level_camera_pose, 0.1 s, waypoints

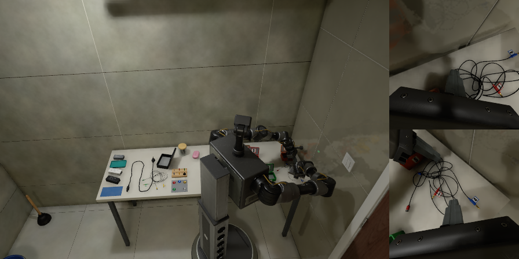R 734 1473 1281, 27 84 48, 87 0 -49, 0. L 788 1501 1439, 43 86 -29, -55 0 -83, 0. Base. Camera 2318, -2 61 79, 100 4 0
R684868570527584548587500451000 L697875610543586471445500417000 B500500500

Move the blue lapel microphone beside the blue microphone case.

R684868571527584548587500451000 L697875610544585472446500416000 B501500500
